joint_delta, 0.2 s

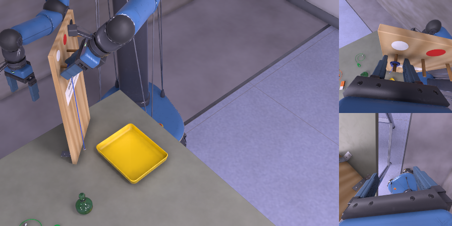R joints 17 17 95 3 -107 -165, 534 -339 131, 10 3 -99, -50 -86 -8, 94. L joints -14 73 32 45 -94 107, 720 -108 426, -6 -72 -70, -100 9 0, 43. Torso joints 789. Camera 1687 167 1316, -67 1 -74, -1 100 2

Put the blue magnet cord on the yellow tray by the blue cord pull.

L500503495500501499460
